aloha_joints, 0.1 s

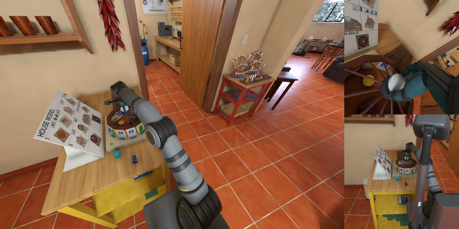R joints -11 44 9 46 -21 54 23, 671 145 167, 3 0 -100, 100 -2 3, 42, tips 14 13 106, 18 69 106, 3 67 106. Torso joints 473. Base. Camera 16 123 614, 68 -33 -65, -43 -90 0
[-0.190, 0.776, 0.162, 0.799, -0.366, 0.938, 0.409, 0.52, 0.014, 0.013, 0.106, 0.018, 0.069, 0.106, 0.003, 0.067, 0.106, 0.473, 0.000, 0.000, 0.000]

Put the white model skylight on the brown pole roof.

[-0.193, 0.774, 0.154, 0.831, -0.373, 0.915, 0.418, 0.34, 0.015, 0.022, 0.105, 0.017, 0.064, 0.105, 0.003, 0.063, 0.106, 0.473, 0.000, 0.000, -0.001]
